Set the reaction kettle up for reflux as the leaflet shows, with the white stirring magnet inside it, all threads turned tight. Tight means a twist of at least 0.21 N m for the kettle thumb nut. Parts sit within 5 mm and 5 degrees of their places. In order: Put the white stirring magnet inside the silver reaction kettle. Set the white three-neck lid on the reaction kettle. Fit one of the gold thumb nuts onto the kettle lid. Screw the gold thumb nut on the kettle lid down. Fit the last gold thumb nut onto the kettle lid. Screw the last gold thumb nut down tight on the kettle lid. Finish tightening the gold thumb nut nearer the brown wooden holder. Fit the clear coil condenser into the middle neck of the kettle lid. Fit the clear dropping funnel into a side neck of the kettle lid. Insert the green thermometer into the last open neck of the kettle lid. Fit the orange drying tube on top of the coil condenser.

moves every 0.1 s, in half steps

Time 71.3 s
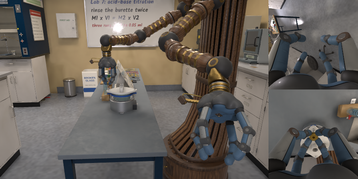C516 R454579576500600500574500567022t500480679i522500678m500522679r480500678e514503663 L555574359477567429438546564070t500545679i545500679m500455679r455500679e547509509

R503508503
R503510503
R503508503
R501508501
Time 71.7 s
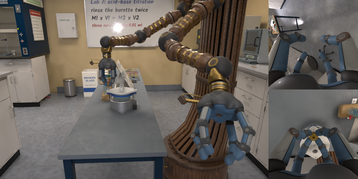C516 R454582577500600500574500567022t500480679i522500678m500522679r480500678e514504663 L555574359478567429438546564070t500545679i545500679m500455679r455500679e547509509

R501508501
R503508503
R503508503
R503508503
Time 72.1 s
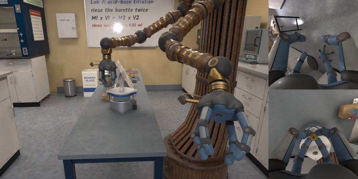C516 R454584576500600500574500567022t500480679i522500678m500522679r480500678e515504662 L555574359477567429438546564070t500545679i545500679m500455679r455500679e547509509

R503508503
R503508503
R503508503
R503510503t501514492i479503488m500479489
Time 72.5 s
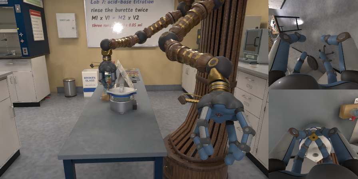C516 R454587576500600500574500567022t500480679i522500678m500522679r480500678e515505661 L555574359477567429438546564070t500545679i545500679m500455679r455500679e547509509

R503510503
R503508503
hold
hold
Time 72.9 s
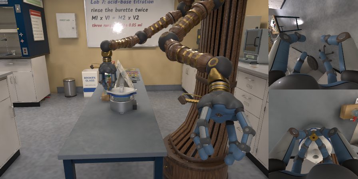C516 R454589576500600500574500567022t500480679i522501678m500522679r480500678e516506661 L555574359477567429438546564070t500545679i545500679m500455679r455500679e547509509

R503500503500542500500
R503500503500584500500
R503500503500596500500
R503500503500596500500
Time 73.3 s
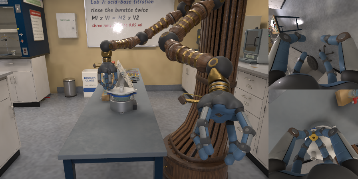C516 R453589576500600500597500524022t500480679i522501678m500522679r480500678e517508659 L555574359478567429438546564070t500545679i545500679m500455679r455500679e547509509

R503500503500598500500
R504498501500598500500
R504498501500598500500e507504484
R504500501501596501500
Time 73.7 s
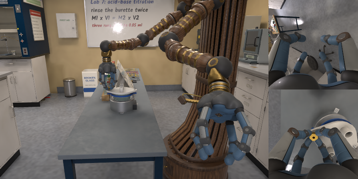C516 R453589577501600500592500460022t500480679i522500678m500522679r480500678e519511658 L555574359477567429438546564070t500545679i545500679m500455679r455500679e547509509

R504498501501596501500
R504498501499596501500
R504498501499596501500
R503498500500598500500
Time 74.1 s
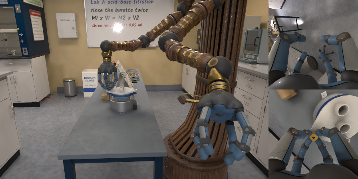C516 R453589577500600500541500409022t500480679i522500678m500522679r480500678e522514657 L555574359477567429438546564070t500545679i545500679m500455679r455500679e547509509

R503498500500598500500
R503498500500598500500
R503498500500600500500e506498480
R503498500500600500500t501514493r519499489
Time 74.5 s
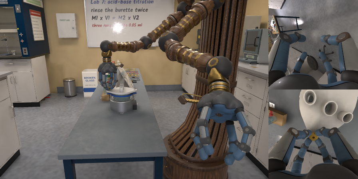C516 R454589577500600500459500409022t500480679i522500678m500521679r480500678e525516654 L555574359477567429438546564070t500545679i545500679m500455679r455500679e547509509

R503498500499600501500
R503498500499602501500
R501498499500602500500
R501498499500602500500
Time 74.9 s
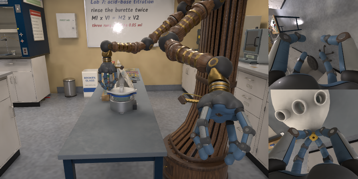C516 R454589577500600500411500455022t500480679i522500678m500521679r480500678e528518651 L556574359477567429438546564070t500545679i545500679m500455679r455500679e547509509

R501498499501600501500
R501498499501600501500
R500496500499602501500e506498483
R500496500499602501500
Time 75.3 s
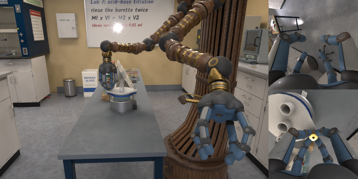C516 R454589577501600500408500540022t500480679i522500678m500521679r480500678e531520648 L556574359477567429438546564070t500545679i545500679m500455679r455500679e547509509

R500496500499602501500
R500496500501602501500
R500496500501600501500
R500496503499600501500
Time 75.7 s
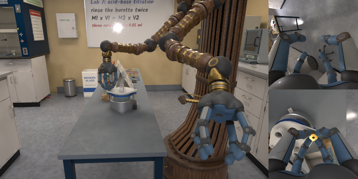C516 R454589577501600500462500593022t500480679i522500678m500521679r480500678e534521644 L556574359478567429438546564070t500545679i545500679m500455679r455500679e547509509

R500496503499602501500
R500496503501602501500t501511495i485502492m501484492r515499492e503492483
R500496503501602501500t500504498i495501497m500494497r505500497
R500496503500592500500t500499500i501500500m500501500r499500500
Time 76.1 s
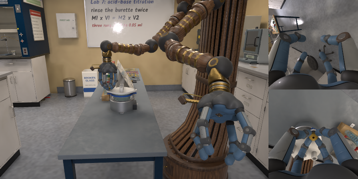C516 R454589577500600500538500592023t500479679i522500678m500522679r479500679e536522642 L556574359478567429438546564070t500545679i545500679m500455679r455500679e547509509

R501498501500522500500t500499500i501500500m500501500r499500500
R503498503501444501500t500498500i502500500m500501500r499500500
R501498504500406503500t500498499m500502499r498500499
R503498503500398500500t500494499i505500500m501505499r495500499
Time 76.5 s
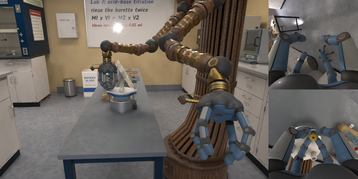C516 R454589577500600500518500598028t500476679i524500678m499524679r476500679e536522642 L555574359477567429438546564070t500545679i545500679m500455679r455500679e547509509

R503498503500396500500t500494499i505500500m501506499r494501499
R500496503499396499500i503500500m500503500r496500500
R503498503499398499500t500499500r499500501e477484514
R503498503500398500500
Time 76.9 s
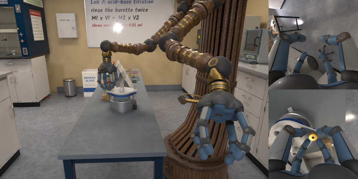C516 R454589577500600500442500582038t500471679i528500678m500529679r471500678e533521646 L555574359477567429438546564070t500545679i545500679m500455679r455500679e547509509

R503498503500398500500
R501496501499398499500
R501496501499398499500
R503498503499398499500
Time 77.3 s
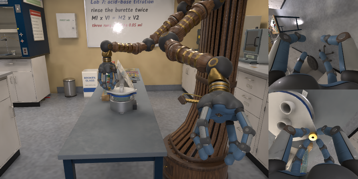C516 R454589576500600500401500517038t500471679i528500678m500529679r472500679e530519649 L555574359477567429438546564070t500545679i545500679m500455679r455500679e547509509

R503498503500400500500
R501498504500402500500
R503498503500402500500
R503498503500402500500e479478507
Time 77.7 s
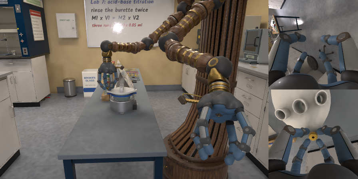C516 R454589577500600500417500444038t500471679i528500678m500529679r472500679e528518652 L555574359477567429438546564070t500545679i545500679m500455679r455500679e547509509

R501496501500404500500
R501496504499404499500
R503498503499402499500
R500498503500402500500
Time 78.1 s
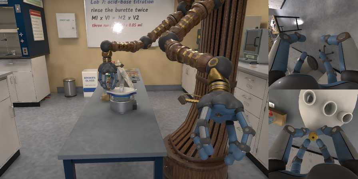C516 R454589577500600500477500403038t500471679i528500678m500529679r472500679e524515655 L555574359477567429438546564070t500545679i545500679m500455679r455500679e547509509

R503498503500404500500
R504498501500404500500
R503496503500402500500
R501496504500402500500
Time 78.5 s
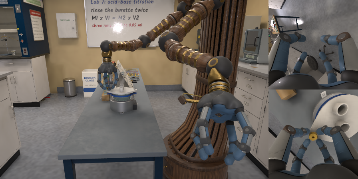C516 R454589577500600501549500413038t500471679i528500678m500529679r472500679e522513656 L555574359477567429438546564070t500545679i545500679m500455679r455500679e547509509

R503498503499404499500e483478503
R503498503499404499500
R500496503500404500500
R503498500500402500500
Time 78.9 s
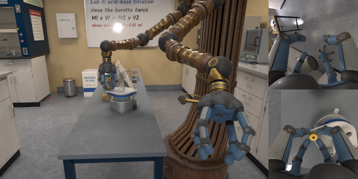C516 R453589577500600500595500469038t500471679i528500678m500528679r472500679e519510659 L555574359477567429438546564070t500545679i545500679m500455679r455500679e547509509

R503498503499402501500
R503496503497404500500t500501500m500499500r501500500
R503496503500404500500t500505500i496500500m500495500r505500500e486474497
R503498503500402500500e473454501
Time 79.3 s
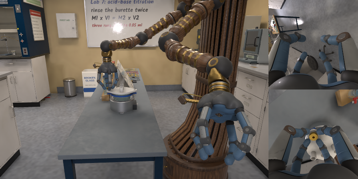C516 R454589576500600500591500542035t500473679i528500679m500527679r473500679e516507660 L555574359477567429438546564070t500545679i545500679m500455679r455500679e547509509

R501498504500424500500t500505500i496500500m500495500r505500500e472452503
R500496506499466499500t500505500i499500500m500495500r505500500
R503496503499492499500t500505500i501500500m501500500r501500500
R503498503t500502498i496500498m501494497r506500497
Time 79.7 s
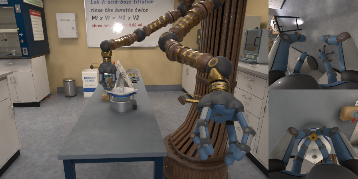C516 R454589577500600500571500570027t500478680i525500679m500524680r477500680e512501662 L555574359478567429438546564070t500545679i545500679m500455679r455500679e547509509

Rt500507495i488500494m500486492r514500492
R503498503500524500500t500512492i481500490m500479488r520500488
R503496503500562500500t500511494i485500492m500482490r517500490
R503496503500590500500t500508495i488500494m500485492r515501492e519522482
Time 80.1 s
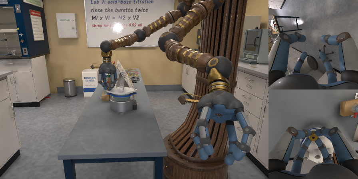C516 R454589577500600500585500553024t500479678i522500677m500522678r479500678e513502662 L555574359478567429438546564070t500545679i545500679m500455679r455500679e547509509

R503496503500598500500t500510495i486500493m500483491r517501491
R503496503500598500500t500511494i484500492m500481490r519501490
R501496501501596501500t500512494m500481489r520501489
R503496503501596501500i484500491
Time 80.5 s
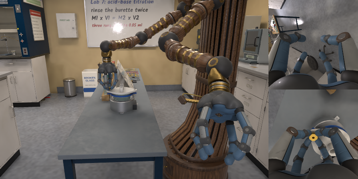C516 R454589577501600500598499481023t500479678i522500677m500522678r479500678e517507660 L555574359477567429438546564070t500545679i545500679m500455679r455500679e547509509

R503496503501598501500
R503496503499598501500
R503496503499598501500
R501496501500598500500
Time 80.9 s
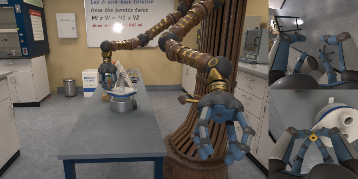C516 R454589577500600500559500419023t500479678i522500677m500522678r479500678e520511659 L555574359477567429438546564070t500545679i545500679m500455679r455500679e547509509

R501496501500596500500e504498479
R503496500500596500500
R501496501500598500500
R501496501500598500500
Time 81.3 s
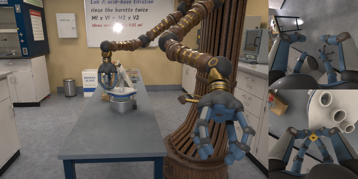C516 R454589577500600500489500401023t500479678i522500677m500522678r479500678e522513657 L555574359477567429438546564070t500545679i545500679m500455679r455500679e547509509

R503494500500598500500
R501494501500598500500m499481490
R501496501501596501500
R501496501500596503500e507502484
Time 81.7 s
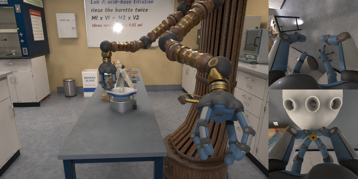C516 R454589577501600500425501434023t500479678i522500677m499522678r479499678e525516654 L555574359478567429438546564070t500545679i545500679m500455679r455500679e547509509

R501494501499598501500
R501496501499598501500
R501496501500598500500
R501494501500598500500
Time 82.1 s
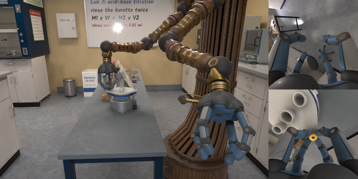C516 R454589577500600500400500494023t500479678i521500677m499521678r479499678e528518651 L555574359477567429438546564070t500545679i545500679m500455679r455500679e547509509

R501496501501600501500
R501496501501602501500e506496483
R501496501499602501500i484501492m500482490r520503489
R501496501499602501500
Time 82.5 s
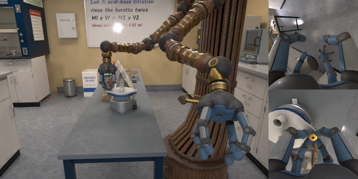C516 R454589577501600500431500572023t500479678i521500677m499521678r478499678e530520649 L555574359477567429438546564070t500545679i545500679m500455679r455500679e547509509

R501496501501602501500
R501496501501602501500
R501496501500602500500
R503496503499602501500t500509495i489500494m500487493r514502492
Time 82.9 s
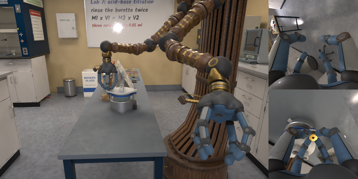C516 R454589577501600500502500600023t500479678i521501677m499522678r478499679e533521645 L555574359477567429438546564070t500545679i545500679m500455679r455500679e547509509

R503496503501602501500t500502499i497500499m500496498r504501498e506496483
R503496503501586501500t500499500i501500500m500501500r499500500
R503496503501514501500t500499500i501500500r499500500
R503496503500438500500t500498500i502500500m500501500r499500500
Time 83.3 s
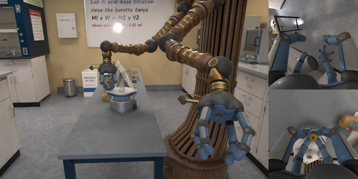C516 R454589577500600500549500587027t500477678i523501678m499524679r476499679e535522643 L555574359477567429438546564070t500545679i545500679m500455679r455500679e547509509

R503498503500404500500t500498500i502500500m500502500r498500500
R503498503500398500500t500497500i503500500m500503500r497500500
R503498503500398500500t500497500i502500500r497500500
R501498501499398499500m501502500r497500500e479482513
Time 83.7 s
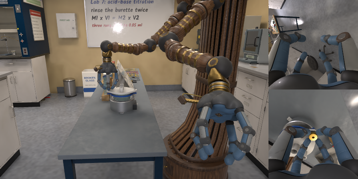C516 R454589577500600501476499597032t500474678i525501678m499526679r474499679e533521646 L555574359477567429438546564070t500545679i545500679m500455679r455500679e547509509

R501498504499398499500t500498500i502500501
R501498504499398499500m501501500
R503498503499398499500i502499501m501501500
R503498503500398500500
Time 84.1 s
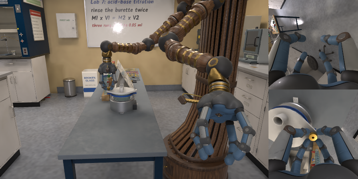C516 R454589577500600500415500552035t500472678i527500678m500527679r472499679e529519650 L555574359477567429438546564070t500545679i545500679m500455679r455500679e547509509

R503498503500398500500
R501496501499402499500
R500496503499404499500e480476508
R503498503500402500500
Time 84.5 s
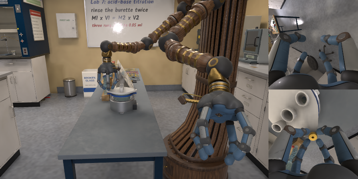C516 R454589576500600500402500479036t500472678i528500679m500528679r472499679e526517652 L555574359477567429438546564070t500545679i545500679m500455679r455500679e547509509

R501498504500402500500t500499501
R503498503499404499500
R501496501500404500500
R503496503500402500500
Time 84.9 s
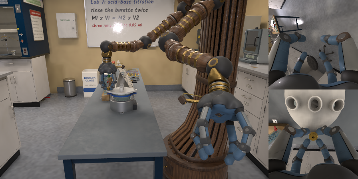C516 R453589577500600500443500418037t500471679i528500679m500528679r472499679e524515655 L555574359477567429438546564070t500545679i545500679m500455679r455500679e547509509

R503498503499402499500
R503498503499404499500e483478503
R503496503500404500500
R501496501500402500500
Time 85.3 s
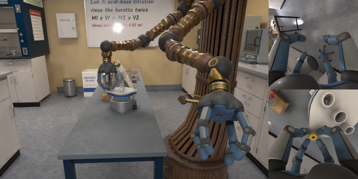C516 R454589577500600500513500401037t500471679i528500679m500528679r472499679e521512657 L555574359477567429438546564070t500545679i545500679m500455679r455500679e547509509

R503498503500402500500
R501496504499404501500
R503498503499404499500
R504498501499402499500
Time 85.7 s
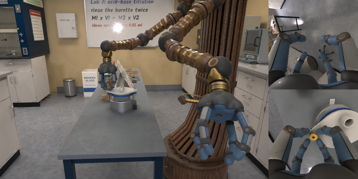C516 R454589577500600500577500436037t500471679i528500679m500528679r472499679e519510659 L555574359477567429438546564070t500545679i545500679m500455679r455500679e547509509

R503498503500402500500e486476497
R501496504500404500500
R500496503500404500500
R503498500499402501500t500502500i499500500m500499500r501501500e482470498
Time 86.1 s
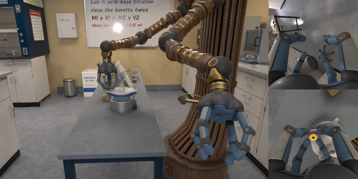C516 R453589577500600501600500506037t500471679i528500679m500528679r472499679e516506660 L555574359477567429438546564070t500545679i545500679m500455679r455500679e547509509

R503498500497400500500t500506500i496500500m500495500r505501500e467446504
R501496504499398499500e462428501
R500496506500426500500t500506500i495500500m500495500r506500500e475444494
R501496504500470500500t500506500i498500500m500495500r506500500
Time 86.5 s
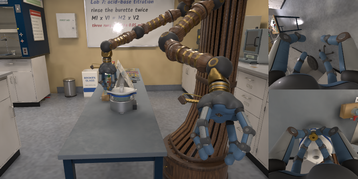C516 R454589576500600501573500568028t500477679i524500679m500524679r476500679e509494662 L555574359478567429438546564070t500545679i545500679m500455679r455500679e547509509

R503496503499494499500t500502499m500498499r502500499
Rt500506496i491500495m501490495r509500495
Rt500511493i484500492m501484491r515500491
R503496503500502500500i485500492
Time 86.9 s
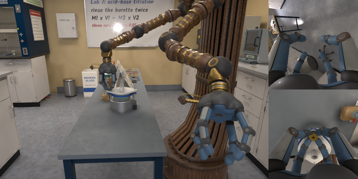C516 R454589577500600500571500570025t500479679i523500678m499523679r478500679e509494663 L555574359478567429438546564070t500545679i545500679m500455679r455500679e547509509

R503496503500534500500e513520487
R503494503500576500500e530552482
R503494503499598501500t500511494i484502492m499483491r515499492e540566478
R503496503501600501500t500512494i482503491m498481490r517498491
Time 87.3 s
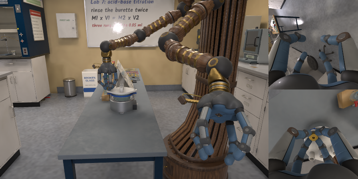C516 R453589577501600500592499539023t500479678i522498678m501523679r479502678e514504662 L555574359478567429438546564070t500545679i545500679m500455679r455500679e547509509

R503496503501598501500t500513493i481503489m498480488r519498489
R504496501501598501500m498480489
R504496501500598500500r519497489
R503494503500598500500i482504490
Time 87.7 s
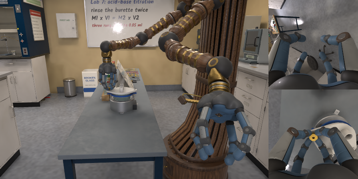C516 R453589577501600500590500456023t500480678i522498678m501522678r479501678e517508660 L555574359477567429438546564070t500545679i545500679m500455679r455500679e547509509

R504494501500598500500
R504494501501596501500
R503496500501596501500
R503496500500598500500
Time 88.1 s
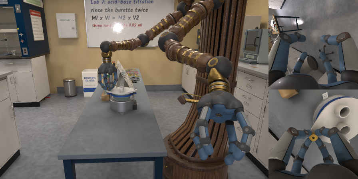C516 R454589577500600501537500407023t500480678i522499678m501522678r479501678e520511658 L555574359477567429438546564070t500545679i545500679m500455679r455500679e547509509

R503494500499598501500
R501494501499596501500i481504490m497481489r519497490
R501494501500596500500e506500483
R503494500500598500500
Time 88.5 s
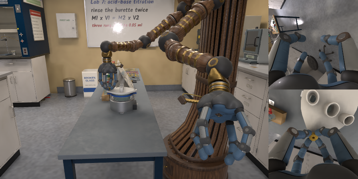C516 R454589577500600500464500407023t500480678i522499678m501522678r479501678e523514656 L555574359478567429438546564070t500545679i545500679m500455679r455500679e547509509

R501494501500598500500
R501496501500598500500
R501496501501598501500
R501494501500596503500
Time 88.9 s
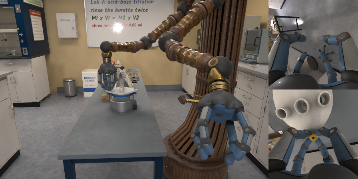C516 R454589577501600500410501456023t500479678i522499678m500522678r479501678e526517653 L556574359478567429438546564070t500545679i545500679m500455679r455500679e547509509

R501496501499596501500i482505489m497481489r519497489e506500483
R501496501500598500500
R501494501500598500500
R501494501500598503500
